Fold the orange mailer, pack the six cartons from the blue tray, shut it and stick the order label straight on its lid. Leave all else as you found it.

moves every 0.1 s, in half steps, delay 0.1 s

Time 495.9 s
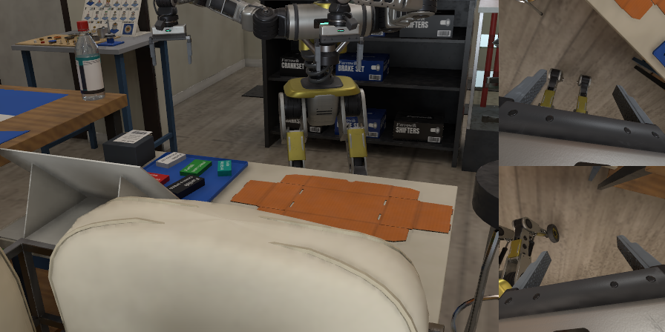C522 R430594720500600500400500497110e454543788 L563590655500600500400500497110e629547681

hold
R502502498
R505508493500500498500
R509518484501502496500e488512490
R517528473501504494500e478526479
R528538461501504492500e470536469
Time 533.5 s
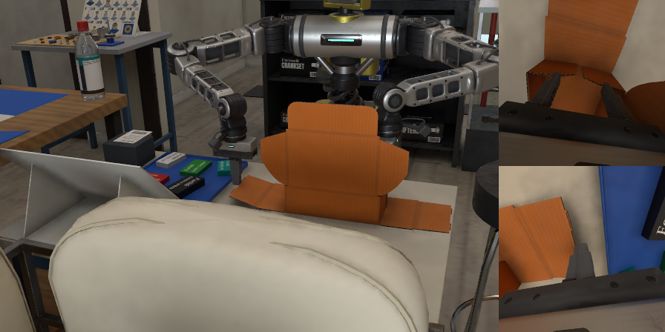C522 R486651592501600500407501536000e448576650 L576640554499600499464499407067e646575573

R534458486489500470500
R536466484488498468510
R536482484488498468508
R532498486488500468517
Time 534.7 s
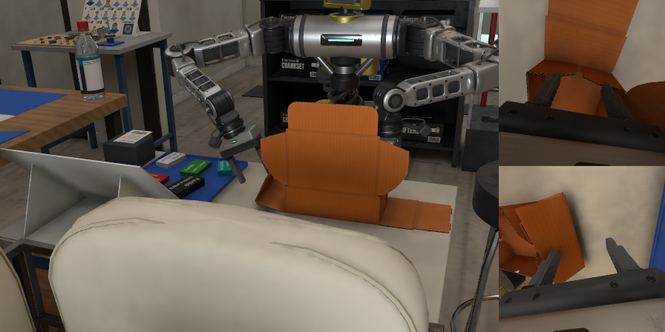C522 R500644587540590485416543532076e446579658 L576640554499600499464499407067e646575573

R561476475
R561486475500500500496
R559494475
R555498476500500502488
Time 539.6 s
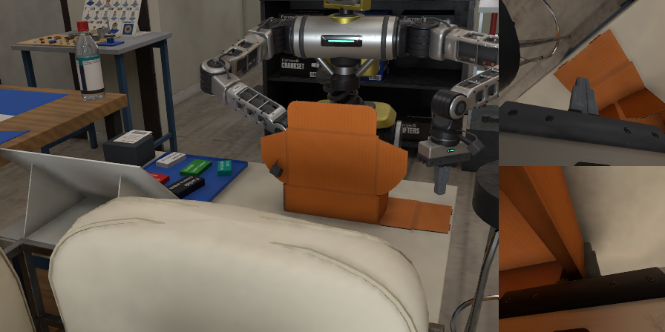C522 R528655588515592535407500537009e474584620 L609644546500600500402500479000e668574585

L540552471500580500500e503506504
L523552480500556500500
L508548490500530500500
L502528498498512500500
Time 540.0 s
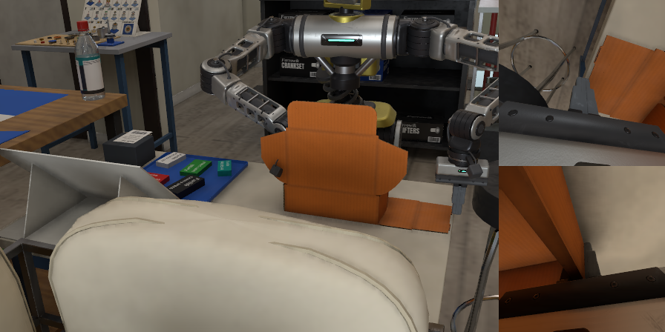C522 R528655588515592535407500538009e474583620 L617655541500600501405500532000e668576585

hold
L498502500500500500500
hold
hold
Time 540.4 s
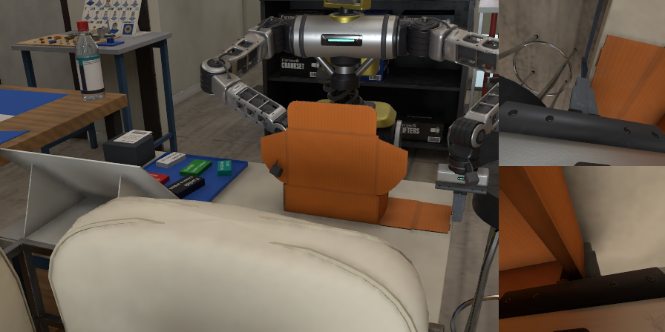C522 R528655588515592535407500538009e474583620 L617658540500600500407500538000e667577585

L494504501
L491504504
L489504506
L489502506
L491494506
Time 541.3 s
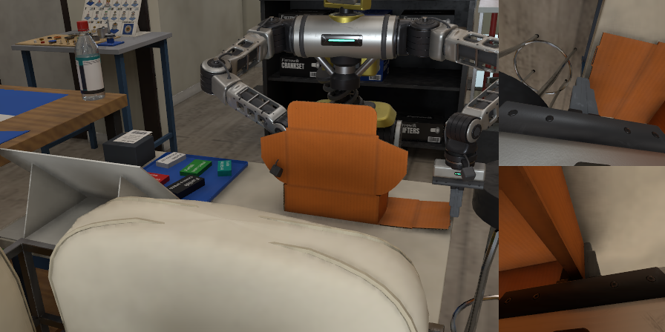C522 R528655588514592535407500537009e474583620 L616654542501600500407501537000e668576585

L470452511510500525500
L464458514513502528500
L462468515514502532510
L464482514514500534508
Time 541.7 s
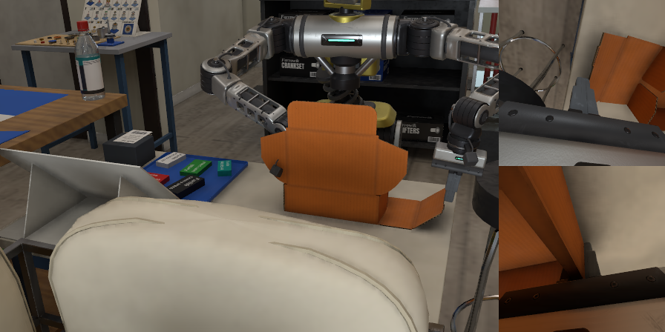C522 R528655588514592535407500537009e474583620 L611645543487599506408486537000e670574587

L466498512514500532518
L479516506510500525500
L488532502507500517539
L494538501504500509500
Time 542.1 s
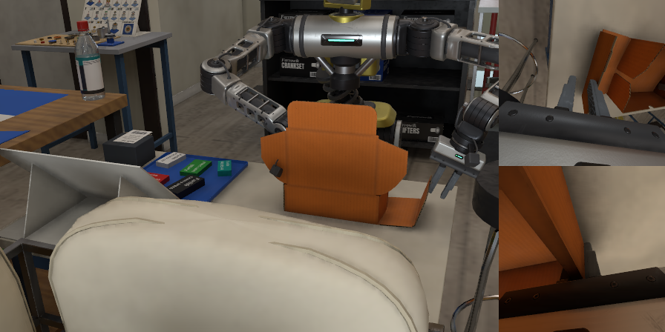C522 R528655588514592535407500537009e474583620 L605644546466593514414463535026e672575589

L496532501501500506529
L487504506
L472472511500500500503
L456460518e492482489
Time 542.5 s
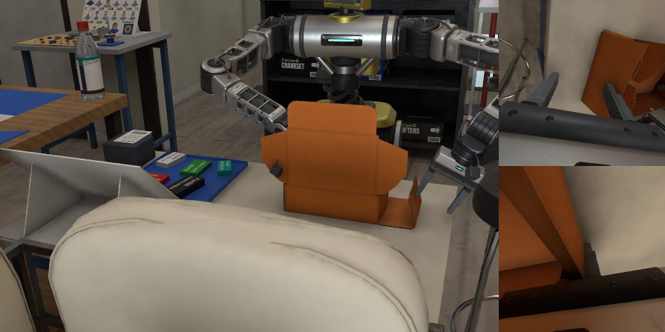C522 R528655588514592535407500537009e474583620 L603648546460590516416457534073e671578589

L445466522
L439476525
L439486523502500500496
L441494523
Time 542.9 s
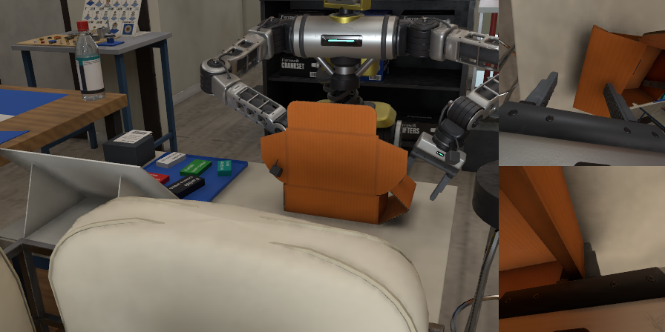C522 R528655588514592535407500537009e474584620 L592641551461591515416458534076e669575586

L445498520500500498484
L454502516497500494500
L464504514496500491483
L472506511493500485500
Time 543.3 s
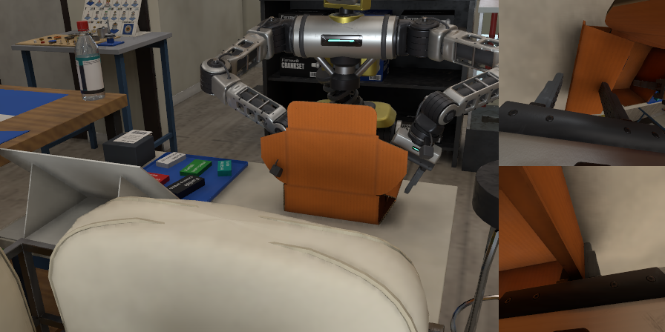C522 R528655588514592535407500537009e474584620 L581640555463592515415460534060e663576582

L475512510492500479492
L482518511493500473500
L490524512496502468497
L502528514502502465500
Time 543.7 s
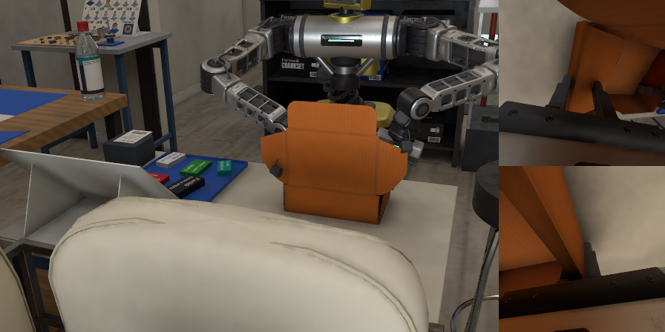C522 R528655588514592535407500537009e474584620 L575641558477597510410475536036e655575576

L509528517508502466497
L514528520515502469500
L517528525522502474500
L521530529529502479500e466510492
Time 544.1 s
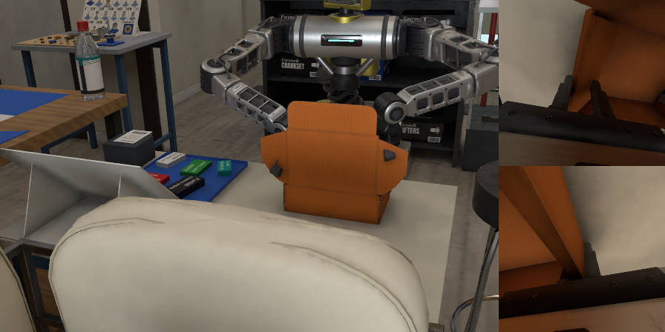C522 R528655588514592535407500537009e474584620 L576646561501599514407495537030e643575572

L523528526531502482500
L520524523530500485500
L520522521524500488477
L516520511515500493500
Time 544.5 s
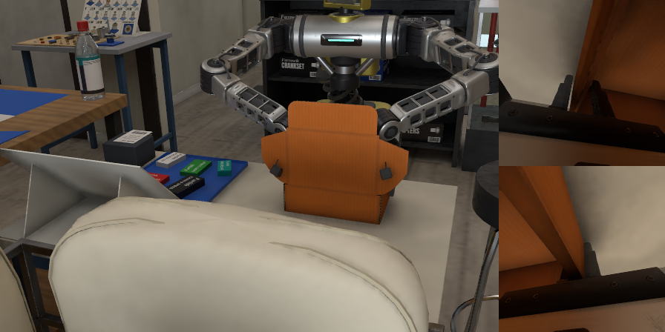C522 R528655588514592535407500537009e474583620 L579651567513593535407499537031e637578570

L513520502
L503528506504502497500
L503538508506502497500
L506546509
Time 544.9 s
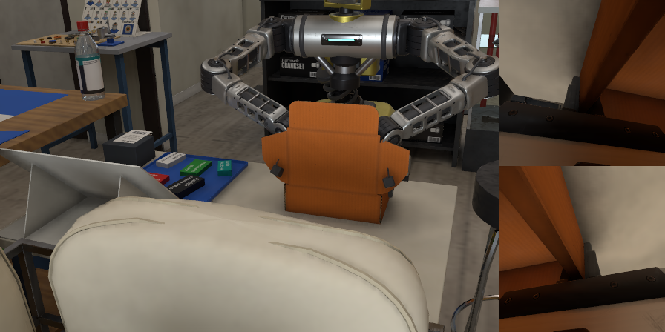C522 R528655588514593535407500536009e474583620 L582653568516590540407500537009e636579570

L506552511508502497500
L506550511
L508546511509500496503
L508546513
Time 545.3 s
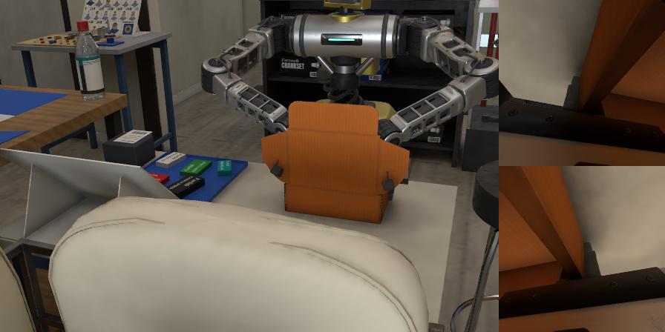C522 R528655588514593535407500536009e474584620 L581654567516591539407500537009e636580571

L511546514
L511542516519502491500
L511538518
L511524516521502490500
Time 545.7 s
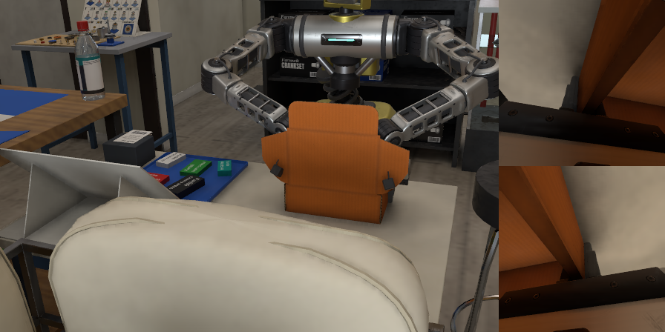C522 R528655588514593535407500536009e474584620 L581656567513593535407499537013e637580571

L509512515517502491494
L506506513
L502504514515502493500
hold
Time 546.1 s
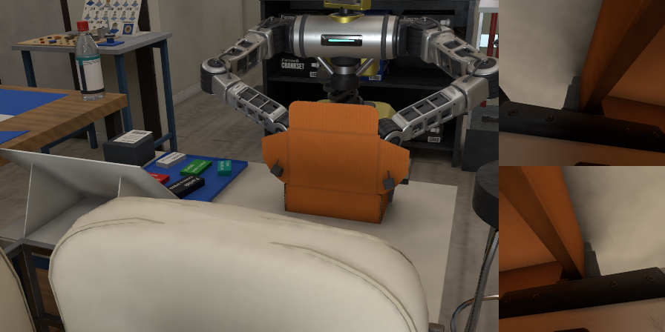C522 R528655588514593535407500537009e474584620 L581655567514592535407500537009e637580571

L504504511515502495497
hold
hold
R500506500502502498500 L501504506508502497497
R498498500500500500500 L498502500502500500497
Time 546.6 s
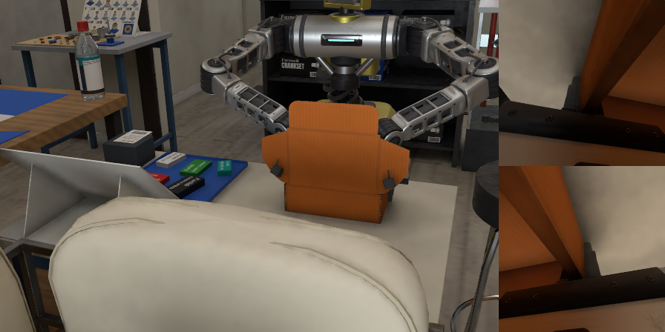C522 R528655588514592535407500536009e474583620 L581655567514592536407500536009e637580571

R485488495500498500500 L485494497502498500500
R465482486500496498500 L468486493500496500500
R439486474498492498500 L446488491500490500500
R419494468498488498500 L427496489500488500500
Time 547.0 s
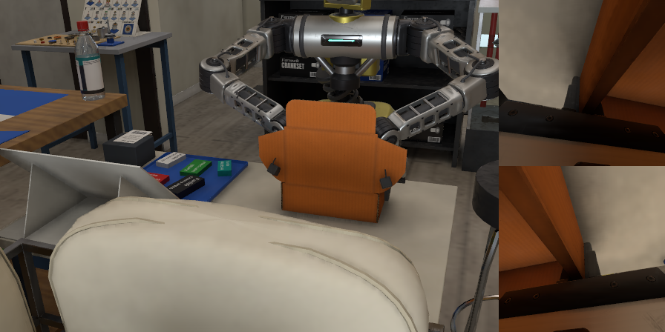C522 R524653587513592536406500535009e473582620 L578654567513592536406500535009e635580570

R410500463498488498500 L417502488500486500500
R408500463498488498500 L417502488498486500497
R410500463498488500500 L417502488498486500497
R415502466500488500500 L421504490500488500497
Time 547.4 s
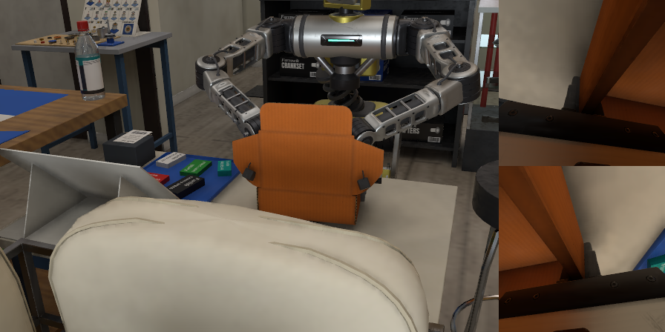C522 R505652579510592537403500526009e471581622 L561653564510592537403500526009e620582569

R434510473500492500500 L440512492500490500497
R458516483498494500500 L460518495498494500500
R480510491 L481514497498496500500
hold
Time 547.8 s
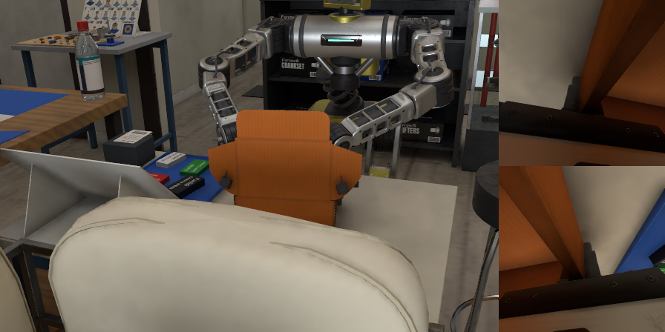C522 R491654573507592538402500519009e473582620 L547655562507592538402500519009e606584571

hold
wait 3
R502502500
hold
hold
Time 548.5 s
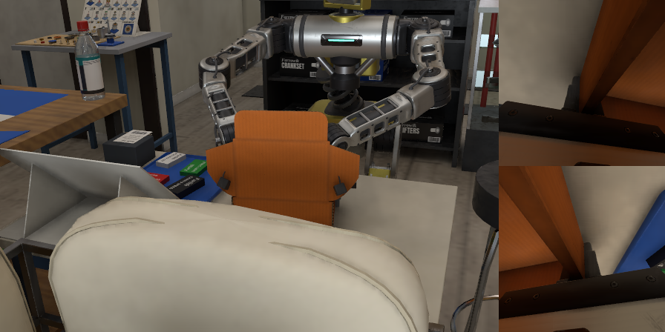C522 R490655573507593537402500518009e473582620 L547655562507593537402500518009e605584571

hold
L500500500500500500500
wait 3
R502502502502500498521 L500502500500500500521
hold
R502502500500500500500 L502504502502500500500
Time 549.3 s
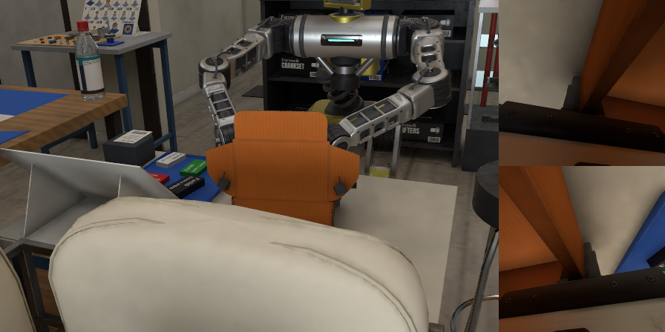C522 R490655573508593537402501518011e473583620 L547655562507593537402500519024e605584571

R500502500
R498490500498500500500 L502496500498500500500
R498462498488500502500 L502476498492500501500
R497430494479500506500 L499448496484500503500
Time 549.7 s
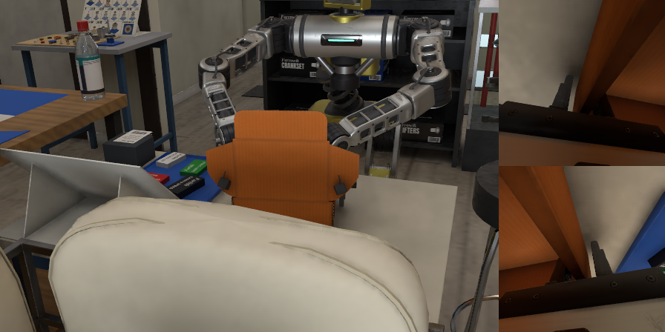C522 R490654573508593536402501518030e472582621 L547655562507593536402500519030e606584571

R497408492471500507500 L497422494476500504500
R476410492469504508500 L506412489471498507500
R430436496467514508500e439458568 L527416483468498514500
R392472511469522508540e437476580 L552432475469498520470
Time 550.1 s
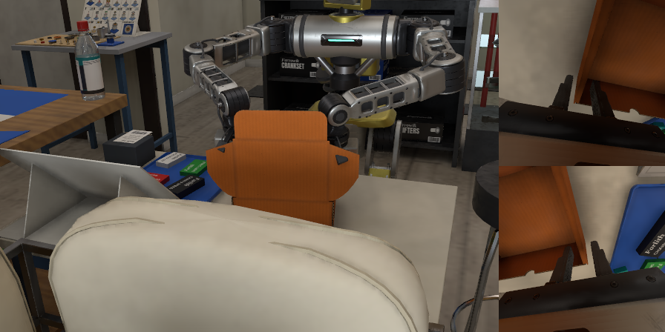C522 R488637572503599517402500519030e461572629 L547640560503598520402499518030e614574568

R381510541481528505540e440500596 L578452468470498524500
R388536568490532502540e448512598 L593466463468498528500
R398548587496534501540e457512601 L597472465471500530500
R410546587500532500540e469508589 L588474468474500525500
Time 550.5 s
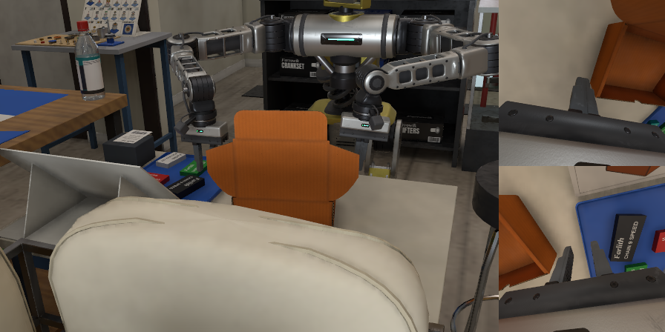C522 R464636579500600500408500539030e448570649 L562628554485599495403487518000e641566571

R431536569500524500540 L568480474479498520500
R455524544500516500540 L544488482488500512500
R479512522502508500512 L521496492495500505500
R493504505
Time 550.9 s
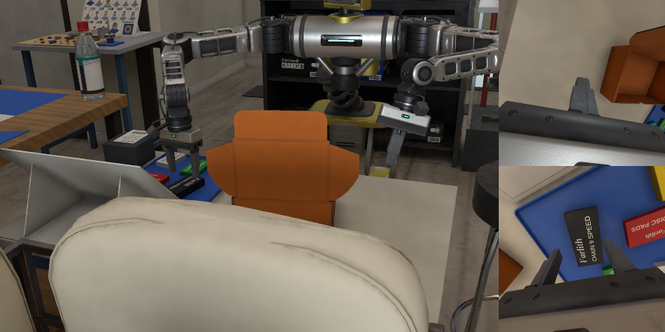C522 R449644594500600499417501555071e443572664 L578623549470593480406475521000e663567581

hold
hold
hold
hold
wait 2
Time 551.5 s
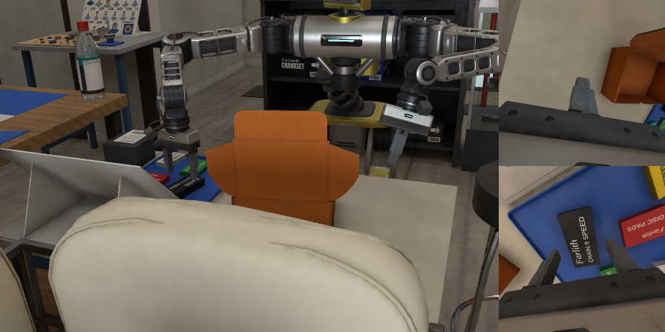C522 R448645595501600500417500556075e443572665 L578623548470593479406474521000e663567581

L500498500
hold
L498498500
hold
hold
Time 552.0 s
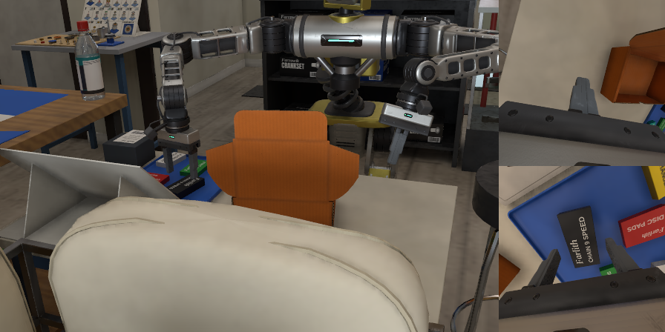C522 R448645595501600500417500556075e443572665 L578623548470593480406474521000e663567581

R500518500500500500503
R502538502
R502548502
R500544502
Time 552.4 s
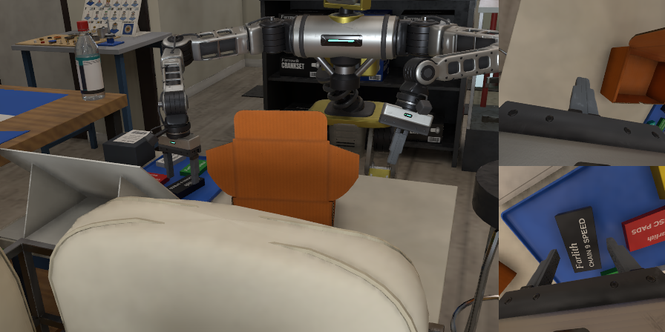C522 R448650595501600500417500556078e443573664 L578623548470593479406474521000e663567581

R500530500
R500514500
hold
hold
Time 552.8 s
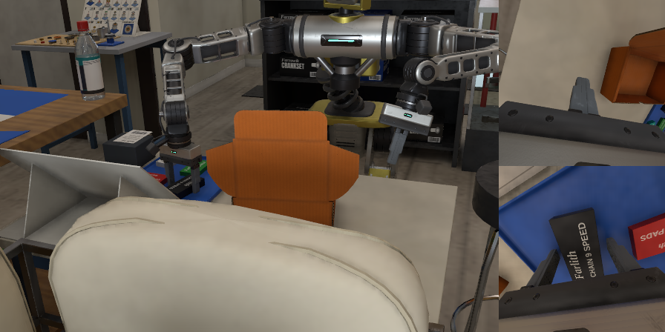C522 R448656595501600500417500556078e444576663 L578623548470593479406474521000e663567581

R500500500498502500468
hold
R500500500500500500500
hold
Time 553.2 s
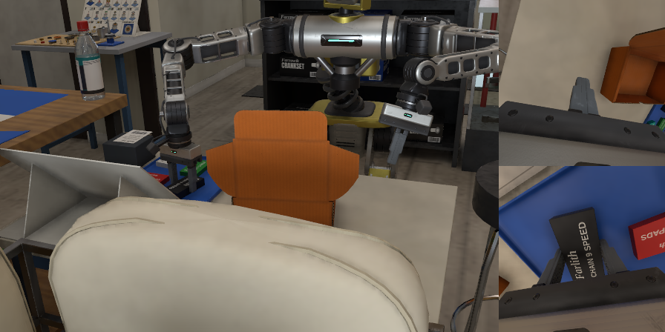C522 R448656595500600499418501557055e444576663 L578623548470593480406474521000e663567581

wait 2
R500468500
R505436495500498500500
R531422468500490500500
R560424439500478500500e512476443
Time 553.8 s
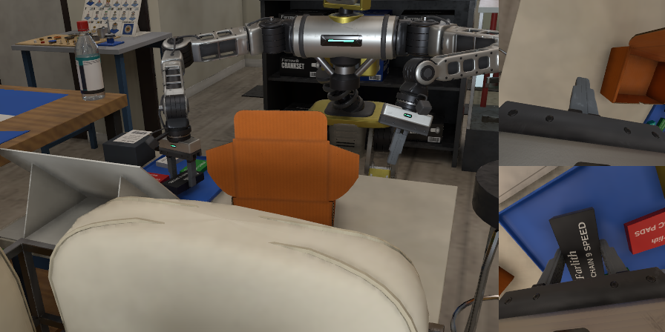C522 R448649595500600499417501556055e443574664 L578623548470593480406474521000e663567581

R585434416500470500500e524480417
R598448410500468500500e536484402
R611462413500472500500e545488401
R618468422498476500500e552492405
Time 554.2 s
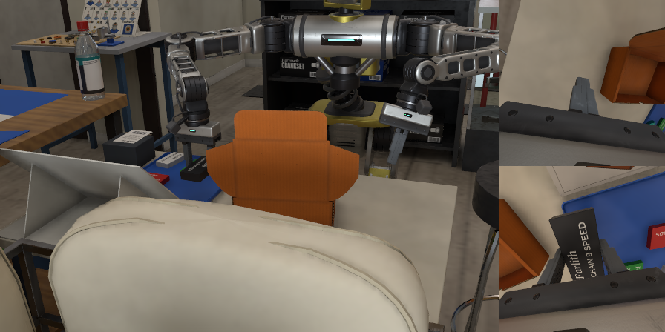C522 R465635579501600500408501539055e448570648 L578623548470593479406474521000e663567581

R627478437498482500500e556492415
R633490450500488500500e563496420
R638496455500492500500e572500422
R638496455498492500500e580500425
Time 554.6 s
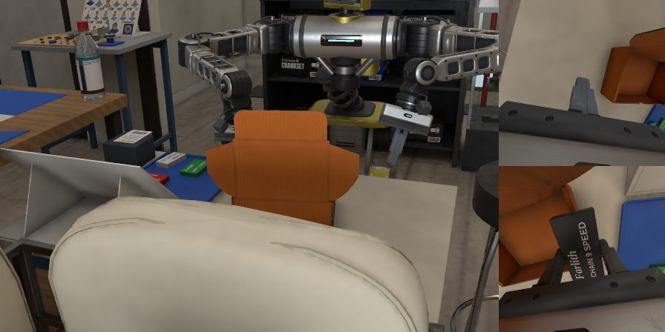C522 R493631565500600500403500525055e461568629 L578623548470593480406474521000e663567581

R637500458498492500500
R629508461500492500500
R587542474
R540580487
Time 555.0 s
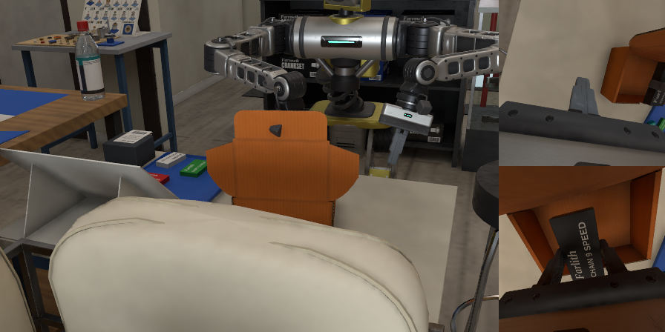C522 R523632556500600500402499519055e481570614 L578623548470593479406474521000e663567581

R509598496e518548499
R502592500e514542502
R498568500e511532502
R498542500
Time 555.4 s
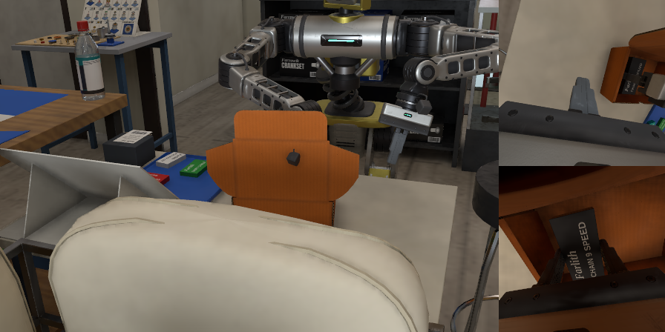C522 R528650554500600500402500519055e488579611 L578623548470593479406474521000e663567581

R496518499
hold
hold
R500500500500500500510
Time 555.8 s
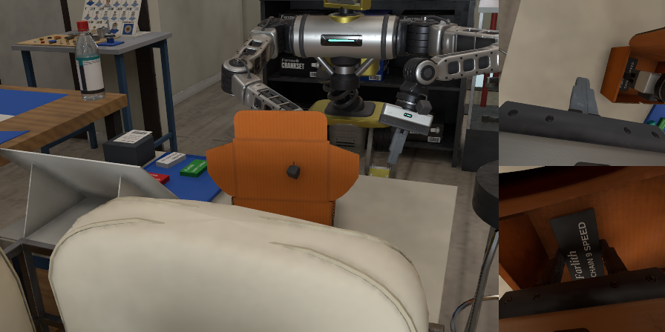C522 R528656554500600500402500519055e489582612 L578623548470593480406474521000e663567581

R500498500500500500513
hold
R500492500
R500466500
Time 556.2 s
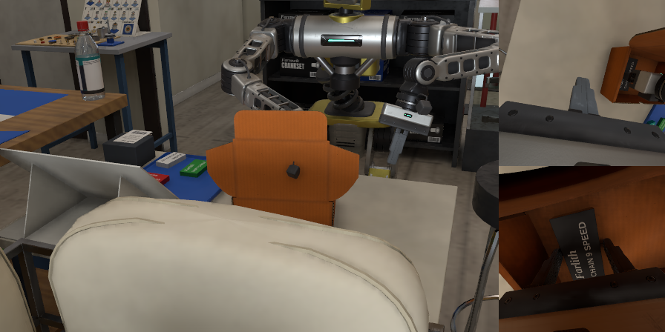C522 R528656554500600500402500519068e489582612 L578623548470593480406474521000e663567581

R500434500
R498406502
R491394504e475442506
R446420518e449452521
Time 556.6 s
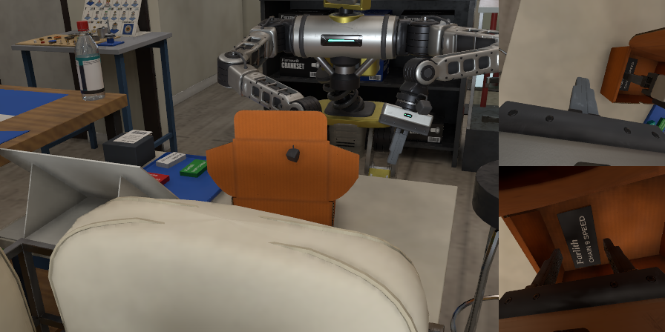C522 R528643554500600500402500519068e486576612 L578623548470593480406474521000e663567581

R398458532502502500510e417470547
R369486539502504500500 Le500496500
R361498543500504500500 L500500500
R360502545500504500500
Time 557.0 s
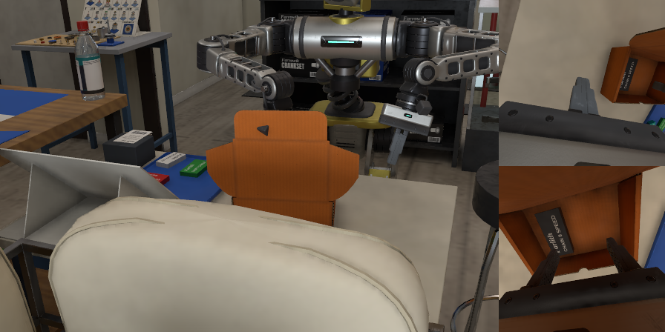C522 R509631560500600500402500520078e470568620 L578623548470593480406474521000e663567581

R361504551502504500500
R374508569502506500500
R392514590500506502500
R416522612500508502500
